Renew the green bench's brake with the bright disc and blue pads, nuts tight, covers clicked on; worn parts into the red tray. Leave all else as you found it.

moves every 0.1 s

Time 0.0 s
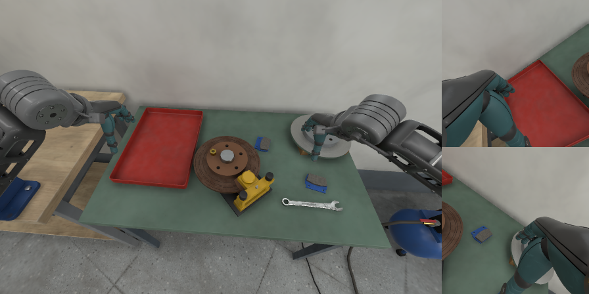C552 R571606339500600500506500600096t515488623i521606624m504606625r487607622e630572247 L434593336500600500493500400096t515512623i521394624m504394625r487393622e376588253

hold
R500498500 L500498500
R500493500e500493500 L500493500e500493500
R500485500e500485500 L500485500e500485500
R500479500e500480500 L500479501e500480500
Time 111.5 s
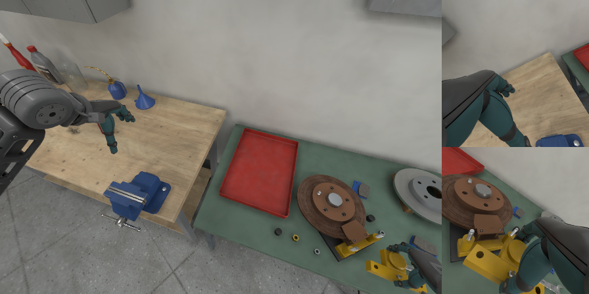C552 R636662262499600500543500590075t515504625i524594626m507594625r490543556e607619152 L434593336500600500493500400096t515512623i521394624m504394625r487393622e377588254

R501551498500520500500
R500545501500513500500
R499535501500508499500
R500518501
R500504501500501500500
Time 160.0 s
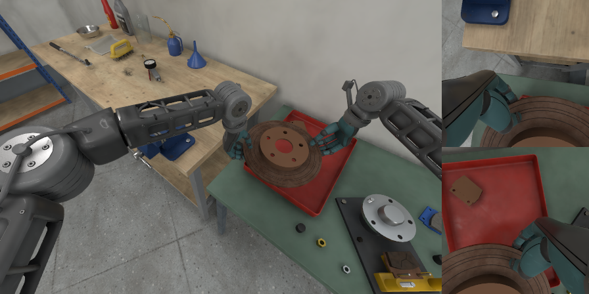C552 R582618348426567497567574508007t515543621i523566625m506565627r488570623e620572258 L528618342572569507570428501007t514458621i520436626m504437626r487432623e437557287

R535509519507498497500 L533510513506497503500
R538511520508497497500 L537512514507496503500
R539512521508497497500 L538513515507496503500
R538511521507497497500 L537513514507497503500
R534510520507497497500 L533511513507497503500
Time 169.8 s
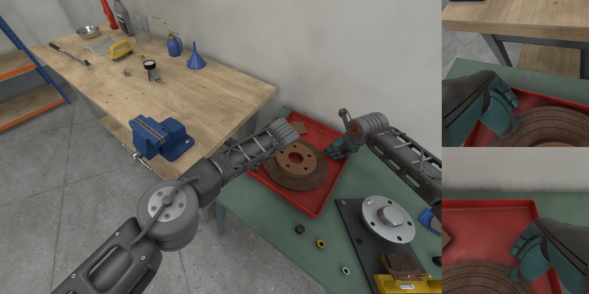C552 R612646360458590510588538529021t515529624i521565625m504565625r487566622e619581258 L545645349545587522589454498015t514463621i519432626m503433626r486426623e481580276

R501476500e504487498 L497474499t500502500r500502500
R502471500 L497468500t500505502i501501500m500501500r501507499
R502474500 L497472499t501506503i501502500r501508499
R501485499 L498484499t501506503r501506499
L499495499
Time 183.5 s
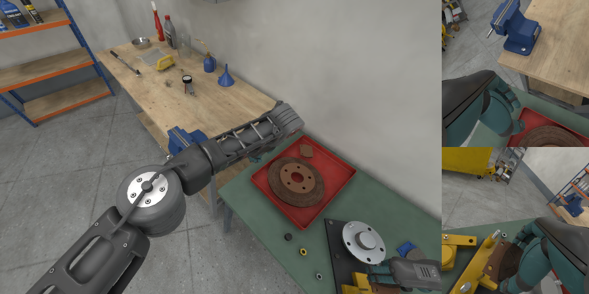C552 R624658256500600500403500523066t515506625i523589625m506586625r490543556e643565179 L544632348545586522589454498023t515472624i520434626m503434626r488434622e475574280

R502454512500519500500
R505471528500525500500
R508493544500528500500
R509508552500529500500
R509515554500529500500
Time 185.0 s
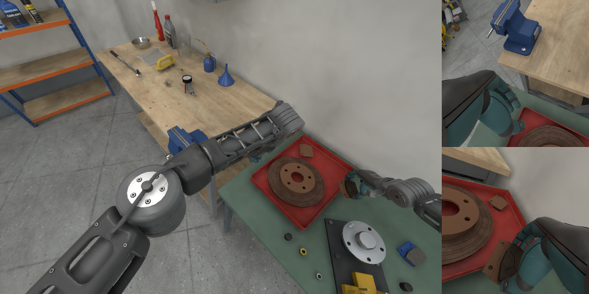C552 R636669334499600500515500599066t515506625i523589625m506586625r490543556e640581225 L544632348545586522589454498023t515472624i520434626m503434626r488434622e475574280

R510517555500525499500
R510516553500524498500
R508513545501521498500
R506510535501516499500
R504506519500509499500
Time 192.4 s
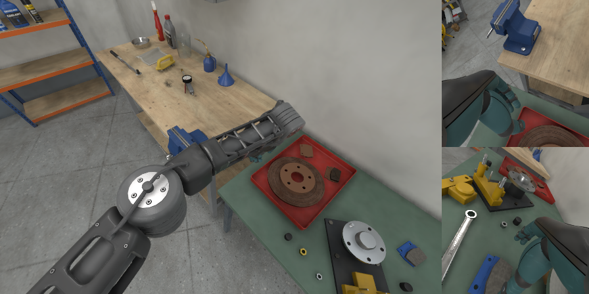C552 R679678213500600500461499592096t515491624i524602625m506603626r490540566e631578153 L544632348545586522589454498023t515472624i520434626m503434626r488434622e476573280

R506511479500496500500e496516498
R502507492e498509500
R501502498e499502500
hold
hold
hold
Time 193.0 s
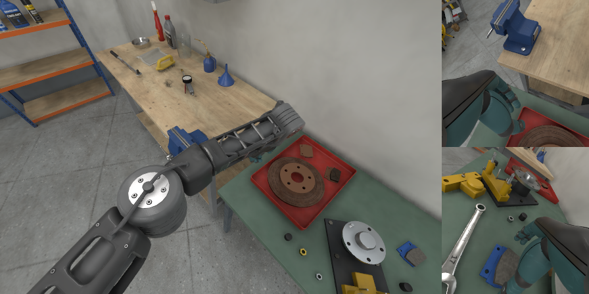C552 R680681209500600500459500591096t515492624i524602625m506603626r490540566e630583153 L544632348545586522589454498023t515472624i520434626m503434626r488434622e476574280

R501502501
R501505501
R500506501e499508501
R500506501e498508500
R500506500e499507501
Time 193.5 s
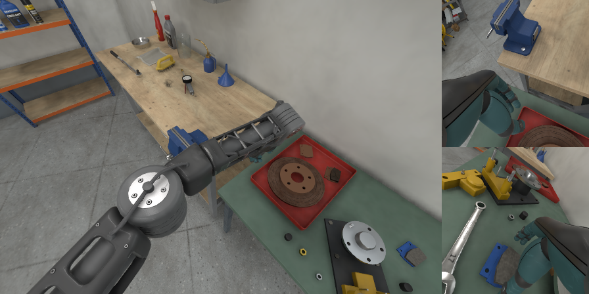C552 R681683210500600500459500591096t515492624i524602625m506603626r490540566e630585153 L544632348545586522589454498023t515472624i520434626m503434626r488434622e476574280

R501505500500499499500e499506501
R501505501e499507501
R500506501e499507501
R500506500e500507502
R500506500e498506501
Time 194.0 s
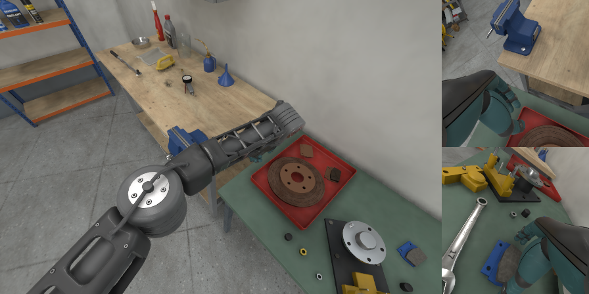C552 R681686210501600500458500591096t515492624i524602625m506603626r490540566e629589154 L544632348545586522589454498023t515472624i520434626m503434626r488434622e476573280

R500506500e498507501
R500505500e498508501
R500505500e498508501
R500506500
R500506500
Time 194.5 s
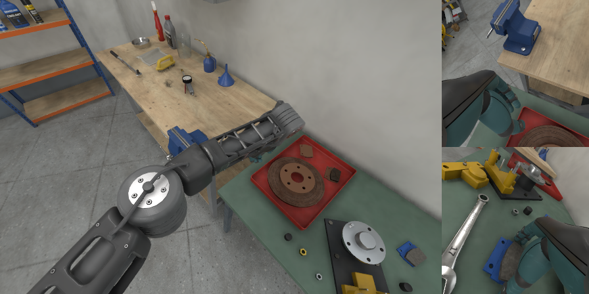C552 R681689210501600501458500591096t515492624i524602625m506602625r490540566e628593155 L544632348545586522589454498023t515472624i520434626m503434626r488434622e476574280

R500500500
R499499499
hold
R500500500
Rm500499500
hold
R500500500
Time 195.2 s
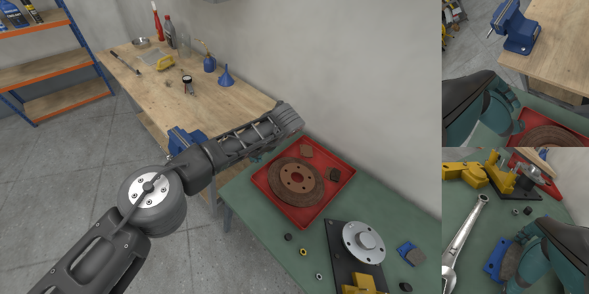C552 R681689210501600501458500591096t515492624i524602625m506603625r490540566e628593155 L544632348545586522589454498023t515472624i520434626m503434626r488434622e476574280

R500498500
R500497500t500506500i500495500m500495500
hold
Ri500496500m500495500
Rt500505500i500496500m500495500
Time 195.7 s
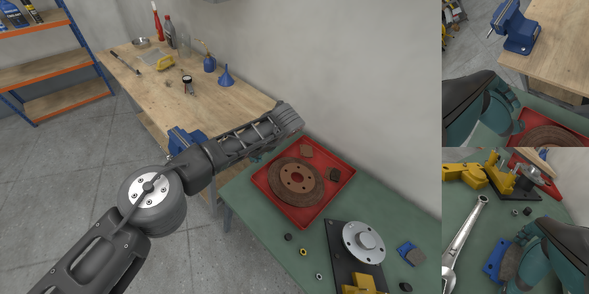C552 R681688210501600500458500591085t515498624i524597625m506598625r490540566e628592154 L544632348545586522589454498023t515472624i520434626m503434626r488434622e476574280

Rt500506500i500495500m500495500
Rt500506500m500495500
Rt500505500i500496500m500495500
Rt500505500i500496500m500495500
Rt500505500i500495500m500495500
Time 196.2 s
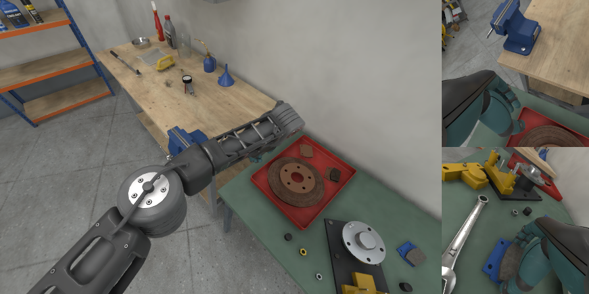C552 R681688210501600500458500591070t515505624i524591625m506589625r490540566e628592154 L544632348545586522589454498023t515472624i520434626m503434626r488434622e476574280

Rt501500500i501500500m500495500
Ri500501500m500499500
Rt501512500i500494500m500496499r500500499
Rt501525498i499488500m500491498r500500497
Rt501532496i499484500m500486498
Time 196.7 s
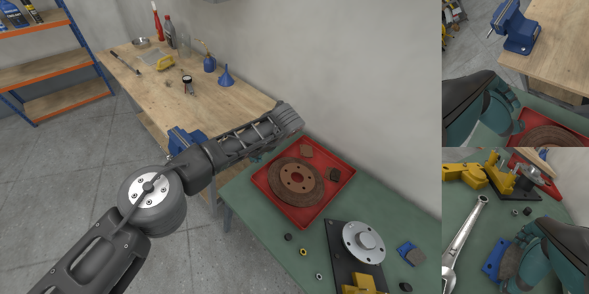C552 R681688210501600500458500591066t515507624i524590625m506587625r490540565e628592154 L544632348545586522589454498023t515472624i520434626m503434626r488434622e476574280

Rr500500497
Rt501531496i499483500m500485498r500500497
Rt501531495
Rr500500497
hold
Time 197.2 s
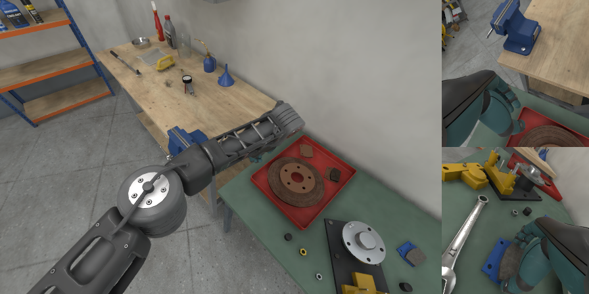C552 R681688210501600501458500591065t514508624i524589626m506587625r490540560e628592154 L544632348545586522589454498023t515472624i520434626m503434626r488434622e476574280

R500497500t502531495r500501497
R500484500500499500500
R498470502500497500500
R489464511500493500500r500501499 L501500500
R478464522500489500500
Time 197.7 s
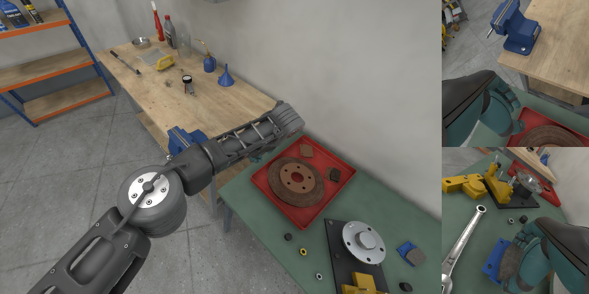C552 R679678212501600501453500588065t514508624i524589626m506587625r490542557e627586151 L544632348545586522589454498023t515472624i520434626m503434626r488434622e476574280

R469469530500486501500
R465473533500485501500r500501499
R465475535500485500500
R465475534500485500500
R465475534500485501500
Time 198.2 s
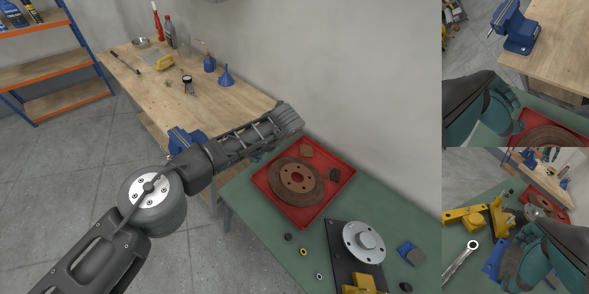C552 R660663229501600500431500572065t514508624i524589626m506587625r490543556e629578151 L544632348545586522589454498023t515472624i520434626m503434626r488434622e476574279

R464475534500485501500
R464475534500484500500
R465475534500484500500
R465476534500484501500
R464477534500483501500
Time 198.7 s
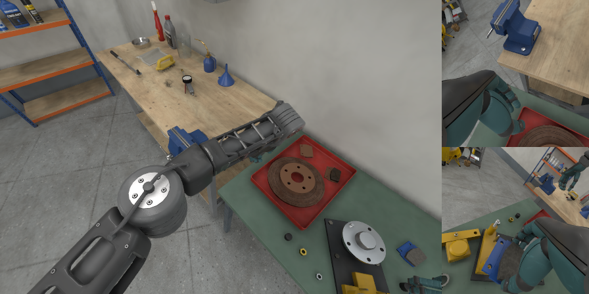C552 R640650247501600500413500548065t514508624i524589626m506587625r490543556e635574159 L544632348545586522589454498023t515472624i520434626m503434626r488434622e476574280

R464482534500482501500
R467493532500482500500
R478518521500485500500t503530495m499484497
R489540510500488501500
R497543502500492501500
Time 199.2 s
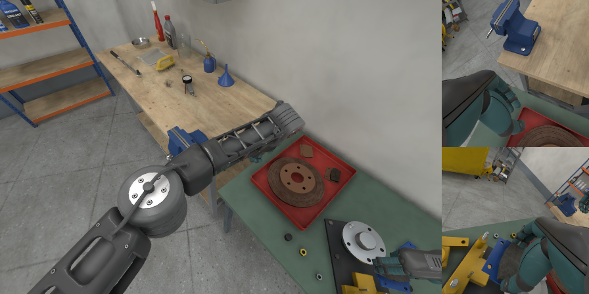C552 R626654260500600500402500520065t515508624i524590626m506587625r490543556e643572177 L544632348545586522589454498023t515472624i520434626m503434626r488434622e476574279

R500533500501496500500
R501517499
R501505499
hold
hold
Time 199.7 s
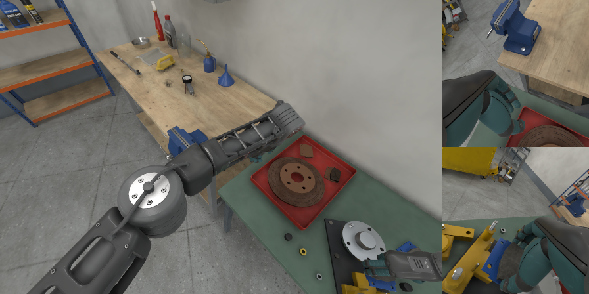C552 R626663260500600501401500517065t515508624i524590626m506587625r490543556e644572182 L544632348545586522589454498023t515472624i520434626m503434626r488434622e476574279

hold
hold
R500498500
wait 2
R500500499
R498504496499499500500
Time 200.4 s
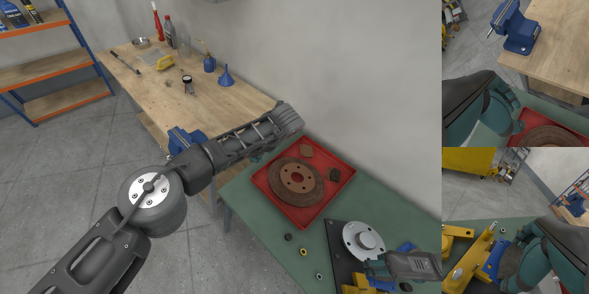C552 R626663260500600501401500517065t515508624i524590626m506587625r490543556e644572182 L544632348545586522589454498023t515472624i520434626m503434626r488434622e476574279

R496508492
R496510491e499502497
R497510492500499501500e499504497
R498506496
R500501499500500500500
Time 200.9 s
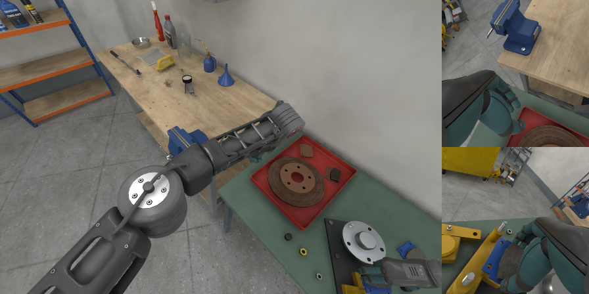C552 R624668256499600500401499515065t515508624i524590626m506587625r490543556e643573181 L544632348545586522589454498023t515472624i520434626m503434626r488434622e476574280

R500499500
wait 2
R500501500
R500504500
R500505500t501531495
R500505501
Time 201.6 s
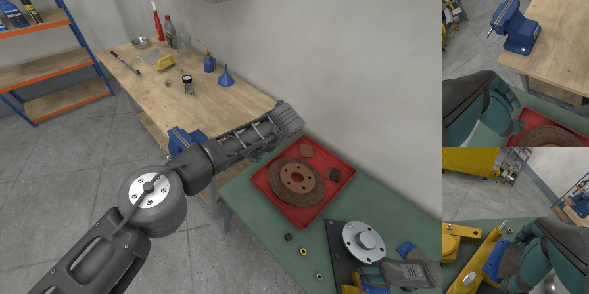C552 R624669256499600500401499515065t515508624i524590626m506587625r490543556e644573182 L544632348545586522589454498023t515472624i520434626m503434626r488434622e476574279

R500505500
R501504500
R501504500
R500505500
R500505500
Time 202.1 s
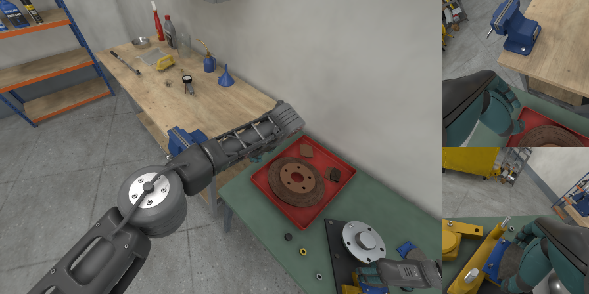C552 R624673256499600500401499515065t514508624i524589626m506587625r490543556e644573184 L544632348545586522589454498023t515472624i520434626m503434626r488434622e476574279

R500504500e502495506
R500504500e501496506
R500505500
R500505500
R500505500
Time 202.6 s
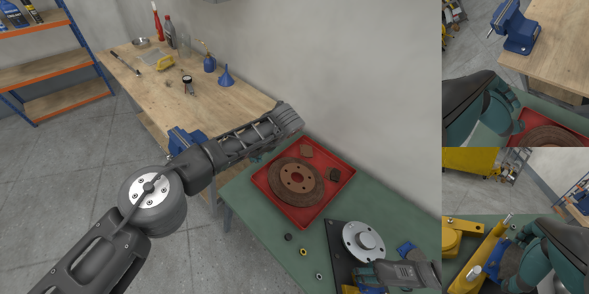C552 R624676256499600500401499516065t514508624i524589626m506587625r490543556e645573187 L544633348545586522589454498023t515472624i520434626m503434626r488434622e476574280

R500504500
R500504500
R501505500
R501505500
R500504500
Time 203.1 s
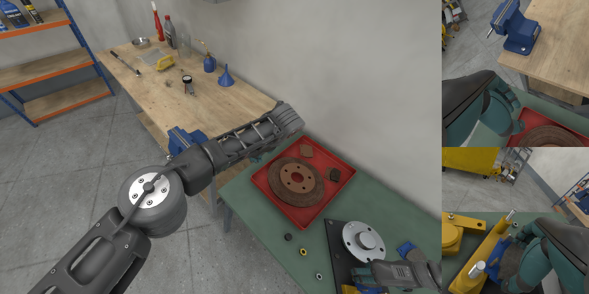C552 R624679256499600500401499515065t514508624i524589626m506587625r490543556e645573189 L544633348545586522589454498023t515472624i520434626m503434626r488434622e476574279

R500504500
R500499500
hold
hold
hold
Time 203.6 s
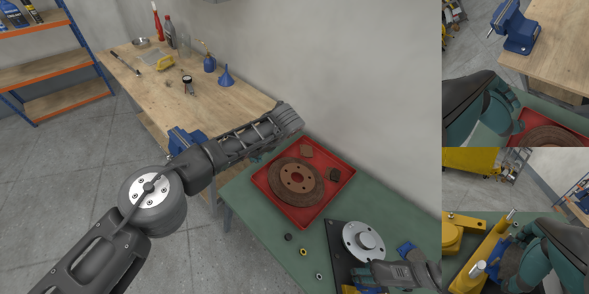C552 R624679256499600500401499515065t514508624i524590626m506587625r490543556e645573190 L544632348545586522589454498023t515472624i520434626m503434626r488434622e476574279

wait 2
R500500500t502526497i499486500m500487499
Rt501511500i500494500m500495500
Rt500499500i500501500m500501500
Rt500497500i500503500m500503500
Rt500496500i500505500m500505500
Rt500485499i500514499m500514500r500499504
Rt501486499i500512499m500512500r500499505
Rt501491500i500504500r500499505
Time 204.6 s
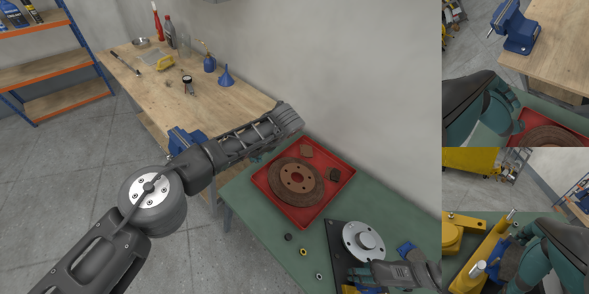C552 R624679256499600500401499515096t515492624i524605625m506601626r490542560e645573190 L544633348545586522589454498023t515472624i520434626m503434626r488434622e476574279

Rt501499501i500497501r500499505
Rr500499505
Ri500499500r500499504
hold
hold
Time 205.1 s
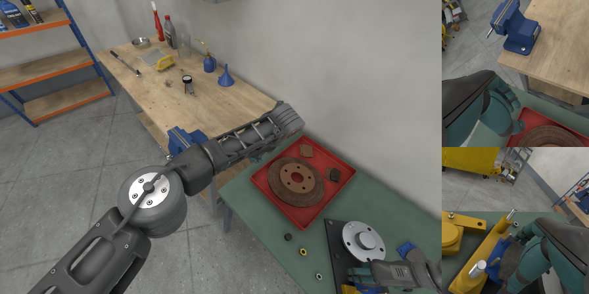C552 R624679256499600500401499515094t516492624i524601626m506602625r490541566e645573190 L544633348545586522589454498023t515472624i520434626m503434626r488434622e476574279

R500488500
R500476501
R498467504500503500500
R494462509500507500500
R490460515500512500500
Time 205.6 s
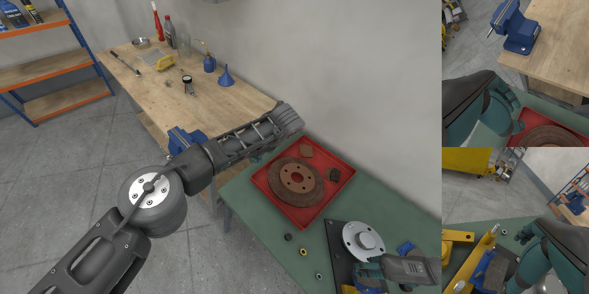C552 R622664259500600500403500522094t515492624i524601625m506602625r490540566e644572181 L544633348545586522589454498023t515472624i520434626m503434626r488434622e476574279

R488461520500516500500
R487462522500517500500
R487464522500516500500e498500493
R489470518500514500500e498502494
R491477513500511500500
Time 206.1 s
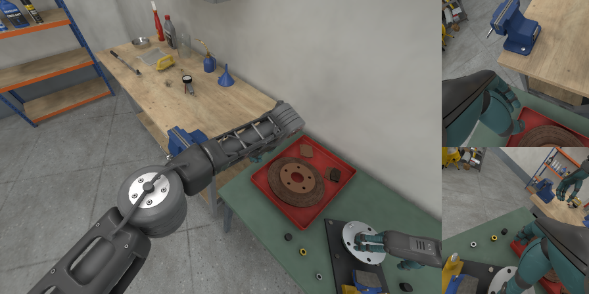C552 R615645270500600500413500549094t515492624i524601625m506602625r490540566e642571176 L544632348545586522589454498023t515472624i520434626m503434626r488434622e476574279

R495488507
hold
R500500500
hold
hold
B497498496
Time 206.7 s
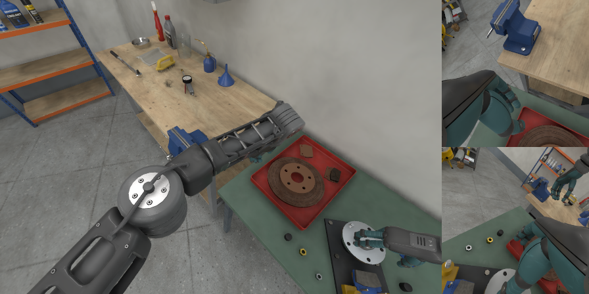C552 R615643271500600500414500551094t515492624i524601625m506602625r490540566e642571176 L544632348545586522589454498023t515472624i520434626m503434626r488434622e476574279

B491492488
B486486479
R503500498500501500500 B480480470
R501500499 B475474462
B470468456
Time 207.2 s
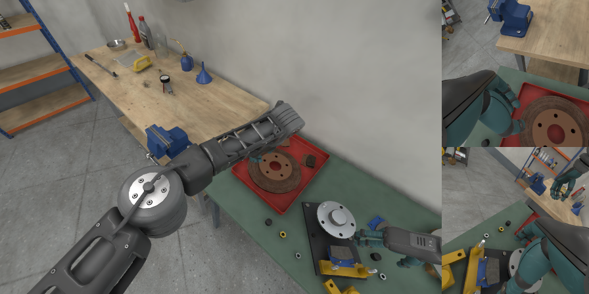C552 R614643271500600500415500552094t515492624i524601625m506602625r490540566e641571179 L544632348545587522589454498023t515472624i520434626m503434626r488434622e473574281

B467462450
B465456444
B464451439
B464446435
B465442432
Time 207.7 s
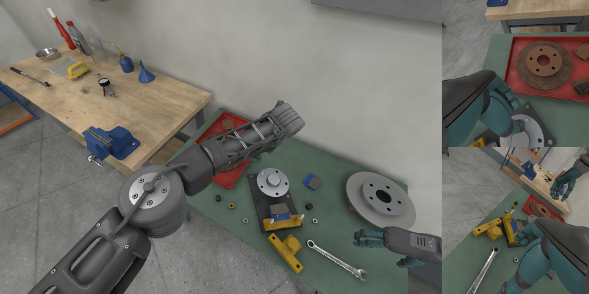C552 R615643271500600500415500552094t515492624i524601625m506602625r490540566e639571181 L544632348545587522589454498023t515472624i520434626m503434626r488434622e470574281

B467439431
B470437431
B474436432
B478437434
B482440437
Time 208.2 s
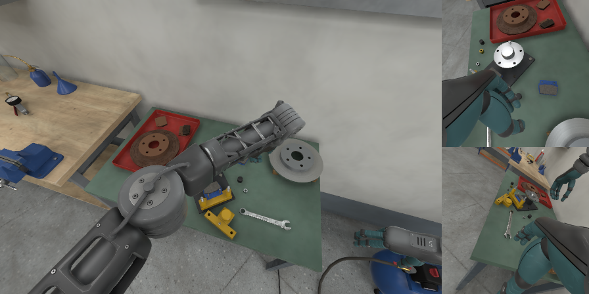C552 R615643271500600500415500552094t515492624i524601625m506602625r490540566e639571179 L544632348545587522589454498023t515472624i520434626m503434626r488434622e470574280

B487444441
B491449446
B493454452
B496461459
B498468466
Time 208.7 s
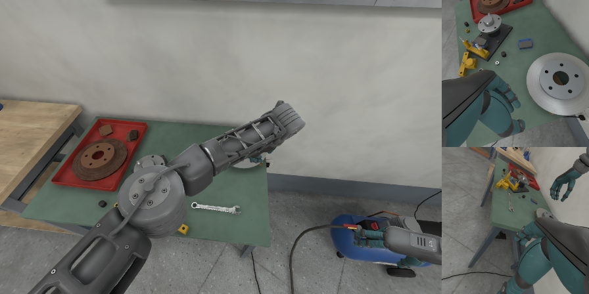C552 R615643271500600500415500552094t515492624i524601625m506602625r490540566e640571177 L545633348545587522589454498023t515472624i520434626m503434626r488434622e473574279

B499476474
B500484482
B500492491
hold
hold
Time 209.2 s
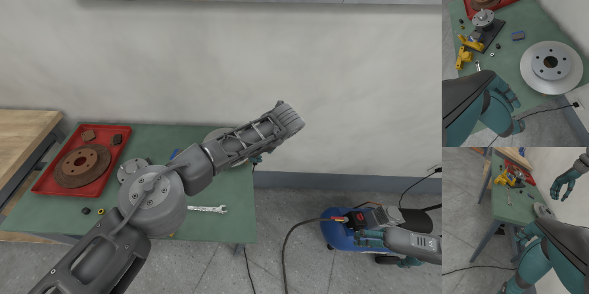C552 R615643271500600500415500552094t515492624i524601625m506602625r490540566e642571175 L544633348545587522589454498023t515472624i520434626m503434626r488434622e476574279

hold
hold
hold
R500502500 L500502500
R500507500e500507500 L500507500e500507500
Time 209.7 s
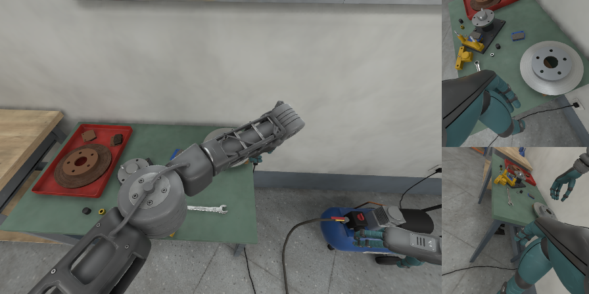C552 R615643271500600500415500552094t515492624i524601625m506602625r490540566e642570175 L544633348545586522589454498023t515472624i520434626m503434626r488434622e476574279

R500513500e500514500 L500513500e500513500
R500518500e500518500 L499518500e499518501
R500523500e500520501 L500523500e500522500
R500527500e500523501 L500527500e501526500
R500525499e500522501 L500525500e501524499
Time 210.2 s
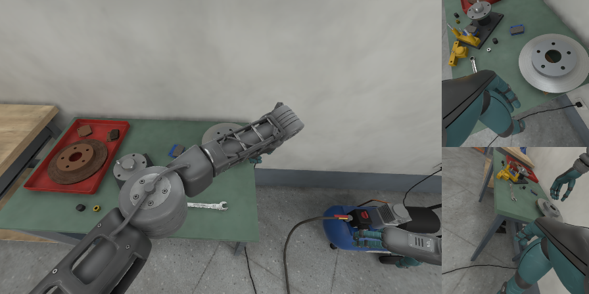C552 R615645271500600500415500552094t515492624i524601625m506602625r490540566e642569176 L544634348545587522589454498023t515472624i520434626m503434626r488434622e476573279

R500519500e500518500 L500518500e500518500
R500517501e500517500 L500517500e500516501
R499518500e500519500 L500518500e500518501
R499520500e500521500 L500521500e500521500
R500521500e500522499 L500521500e500522500
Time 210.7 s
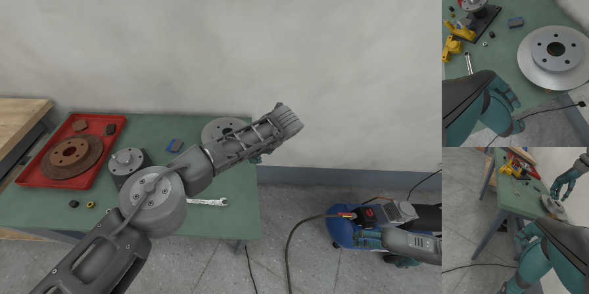C552 R615645271500600500415500552094t515492624i524601625m506602625r490540566e642569176 L544634348545586522589454498023t515472624i520434626m503434626r488434622e476573279

R500520500e500521500 L500520500e500521500
R500519500e500519500 L500519500e500519500
R500518500e500518500 L500519500e500518500
R500518500e500518500 L500518500e500518500
R500518500e500518500 L500517500e500518500
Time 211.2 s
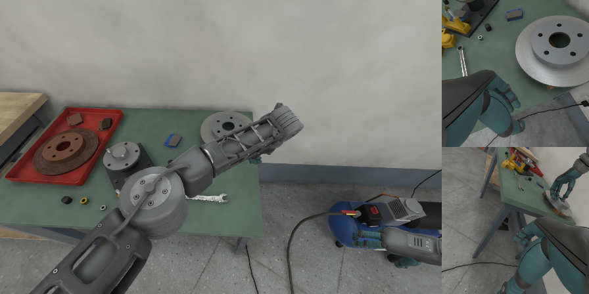C552 R615645271500600500415500552094t515492624i524601625m506602625r490540566e642570176 L544634348545586522589454498023t515472624i520434626m503434626r488434622e476574279

R500516500e500517500 L500516500e500517500
R500514500e500516499 L500515500e500515500
R500510500e499516498 L500510500e500513501
Re500510498 L500504500e500507501
hold
